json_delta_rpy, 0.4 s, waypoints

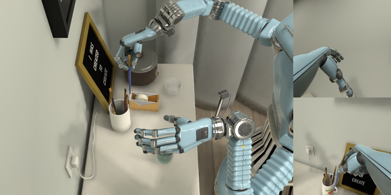R 679 -78 302, -3 51 -86, 100 8 1, 0, tips 17 75 127, 18 96 127, 7 69 70, -10 64 60, -22 62 53. L 578 251 434, 80 -45 -39, -59 -68 -44, 108, tips 16 -23 126, 25 -155 127, 7 -155 127, -11 -156 122, -28 -156 103. Camera 571 783 1324, 3 -58 -82, -100 -3 -1

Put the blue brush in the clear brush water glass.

{"right": {"position": {"x": -90.3, "y": 128.4, "z": -15.6}, "rotation": {"roll": 1.2, "pitch": 0.8, "yaw": 3.2}, "thumb": {"thumb_x": 0.0, "thumb_y": 4.2, "thumb_z": -1.3}, "index": {"index_x": 0.4, "index_y": -4.2, "index_z": -1.2}, "middle": {"middle_x": 0.1, "middle_y": -1.4, "middle_z": -1.5}, "ring": {"ring_x": -0.3, "ring_y": 0.3, "ring_z": -0.3}, "little": {"little_x": 0.6, "little_y": -0.1, "little_z": -0.2}}, "left": {"position": {"x": -0.1, "y": 0.1, "z": -0.1}}}
